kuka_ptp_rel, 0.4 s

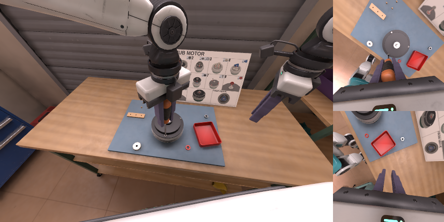R joints 102 80 -82 122 103 -105 1, 342 -353 210, 0 0 -100, 69 -72 0, 22. L joints 128 3 -112 96 128 -70 110, 371 -40 207, 1 0 -100, 51 -86 0, 29. Torso joints 384. Base. Head -8 49. Camera 147 -11 510, 65 -9 -75, -14 -99 0

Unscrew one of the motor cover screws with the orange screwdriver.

R: PTP_REL {A1 0.06, A2 -0.07, A3 0.04, A4 -0.03, A5 0.06, A6 -0.08, A7 0.05}
L: PTP_REL {A1 3.07, A2 -1.29, A3 -3.20, A4 -0.06, A5 3.91, A6 2.56, A7 17.54}
L: GRIP(0.0)
